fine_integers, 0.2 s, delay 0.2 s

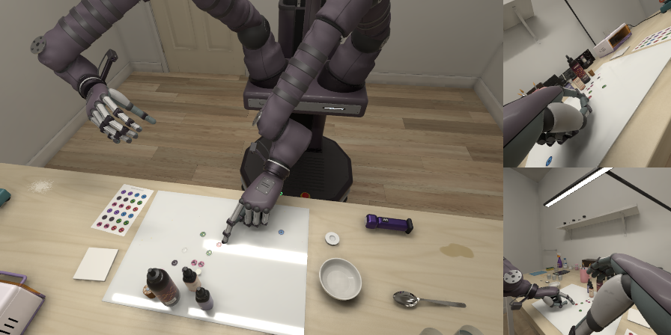R 582 -372 943, 11 80 -59, 84 24 49, 114, tips 15 -24 137, 21 109 141, 4 109 141, -13 110 136, -28 111 118. L 691 -111 728, 31 -15 -94, -85 39 -35, 0, tips 34 -89 106, 30 -118 140, 5 -32 67, -8 -29 61, -21 -30 56. Camera 1041 -12 1338, -66 -15 -73, -18 98 -4
58205,-37165,94311,-12844,-21864,-11845,11420,1513,-2439,13741,2103,10923,14063,397,10948,14054,-1252,11001,13594,-2806,11109,11814,69109,-11055,72810,-15709,24610,-4443,0,3423,-8881,10554,2957,-11761,13980,518,-3188,6693,-843,-2941,6127,-2117,-3021,5605

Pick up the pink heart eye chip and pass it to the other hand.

58204,-37158,94317,-12843,-21861,-11849,11420,1511,-2436,13742,2106,10920,14064,394,10946,14055,-1255,10998,13595,-2808,11107,11815,69497,-11581,73479,-15709,24634,-4392,0,3499,-8833,10559,2958,-11568,14067,515,-3190,6673,-838,-2943,6125,-2152,-3015,5660
